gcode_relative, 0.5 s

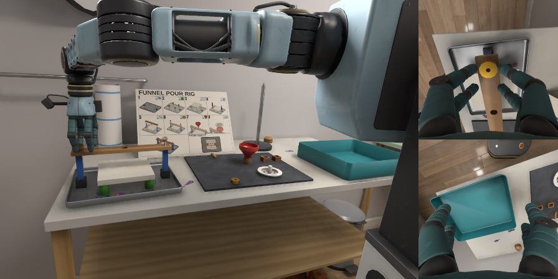R 441 -207 289, 0 0 -100, 0 100 0, 112, tips 19 -66 131, 19 66 131, -19 66 131, -19 -66 131. L 257 706 133, 0 0 -100, 97 24 0, 32, tips 19 24 131, 19 -24 131, -19 -24 131, -19 24 131. Base. Camera -390 389 338, 96 -4 -26, -3 -100 6

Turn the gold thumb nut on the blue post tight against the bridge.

T2 G91 G1 X11.1 Y15.2 Z-0.5 A-0.4 B0.2 C60.6 S32.1
